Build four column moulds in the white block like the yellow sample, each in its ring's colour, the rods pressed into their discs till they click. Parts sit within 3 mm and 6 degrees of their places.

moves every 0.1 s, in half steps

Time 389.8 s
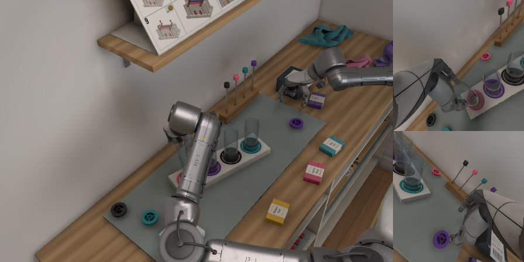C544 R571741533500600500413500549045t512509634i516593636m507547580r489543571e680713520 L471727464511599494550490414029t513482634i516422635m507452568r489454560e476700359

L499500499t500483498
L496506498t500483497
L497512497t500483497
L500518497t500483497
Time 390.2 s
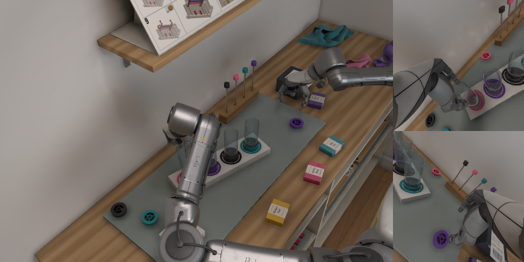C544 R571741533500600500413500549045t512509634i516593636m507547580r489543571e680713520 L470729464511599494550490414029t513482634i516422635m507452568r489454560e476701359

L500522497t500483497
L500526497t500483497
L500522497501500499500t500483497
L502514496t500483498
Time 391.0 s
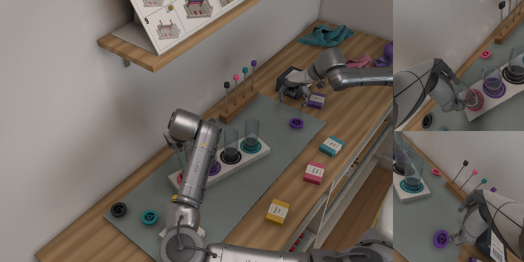C544 R571741533500600500413500549045t512509634i516593636m507547580r489543571e680713520 L470733465511599495550490414029t513482634i516422635m507452568r489454560e476705359

Lt500483497
L502504496t500483498
L502492496t500484498
L502478496t500483498
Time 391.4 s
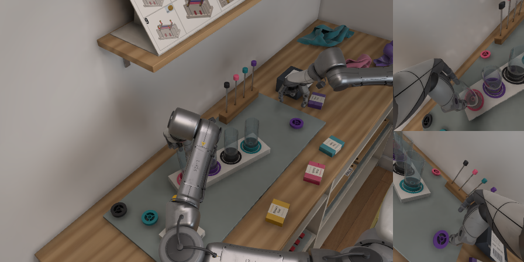C544 R571741533500600500413500549045t512509634i516593636m507547580r489543571e680713520 L470732465511599495550490414029t513483634i516422635m507452568r489454560e476704359

L502466496t500482497e500476503
L502466496t500482497
L502478496t500483497
L500490497t500483497
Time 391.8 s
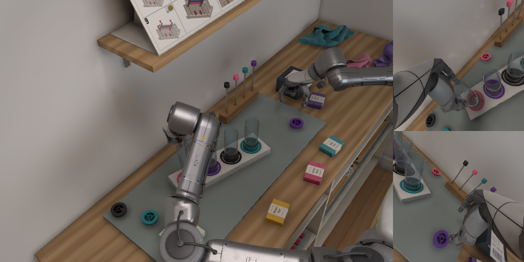C544 R571741533500600500413500549045t512509634i516593636m507547580r489543571e680712520 L471727464511599495550490414029t513482634i516422635m507452568r489454560e476700359

Lt500483497
Lt500483497
Lt500483497
Lt499483497
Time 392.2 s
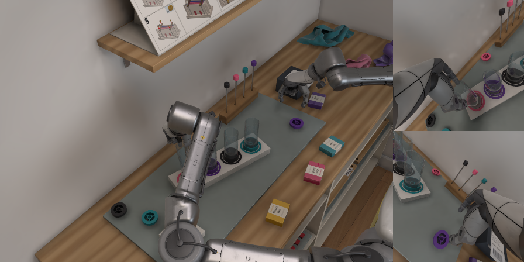C544 R571741533500600500413500549045t512509634i516593636m507547580r489543571e680712520 L470727464511599495550490414029t513482634i516422635m507452568r489454560e476700359

L502500496503500503500t499483497
L503504494507500510500t499483497
L504508493510500513500t499483497
L506508492511500512500t499483497
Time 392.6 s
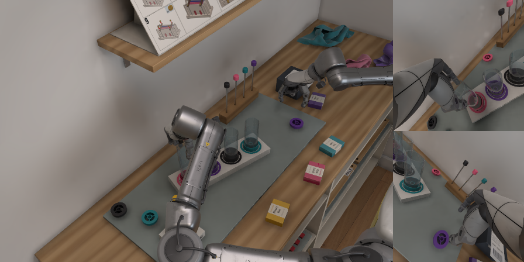C544 R571741533500600500413500549045t512509634i516593636m507547580r489543571e680712520 L471728464504600500550498414029t513482634i516422635m507452568r489454560e475702357

L504506493508500509500t499483497
L503502497t499483497
Lt499483497
Lt499483497
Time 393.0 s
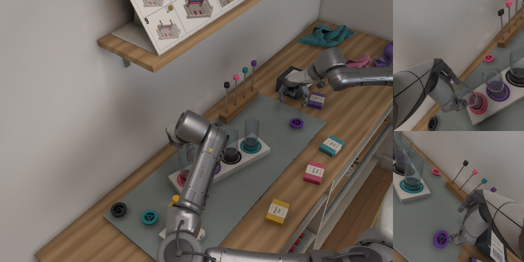C544 R571741533500600500413500549045t512509634i516593636m507547580r489543571e680713520 L471729464501600503550501414029t513482634i516422635m507452568r489454560e475704355

Lt499483497
Lt499483497
Lt499483497
L500500497t499483497
L501504499501500501500t499483497
L503510497501500504500t499483497
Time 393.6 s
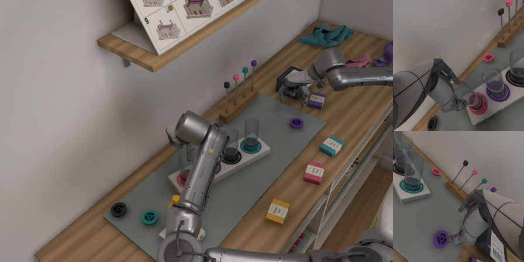C544 R571741533500600500413500549045t512509634i516593636m507547580r489543571e680713520 L471730464501600503550502414029t513482634i516422635m507452568r489454560e475704355

L502516496t499483497
L500522497t499483497
L500526497t499483497
L500524497t499483497
